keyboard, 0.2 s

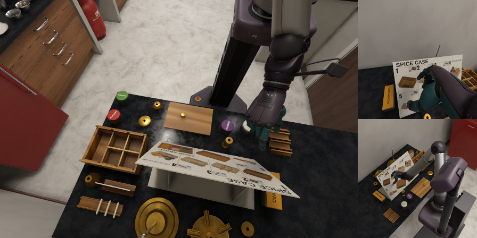R 257 425 154, 33 86 -39, -71 -4 -70, 41, tips 15 8 125, 15 86 126, 6 43 74, -10 40 66, -22 39 60. Base. Camera 699, 0 90 45, 100 0 0

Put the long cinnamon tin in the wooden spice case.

> d19 f7 s3 k1 e8
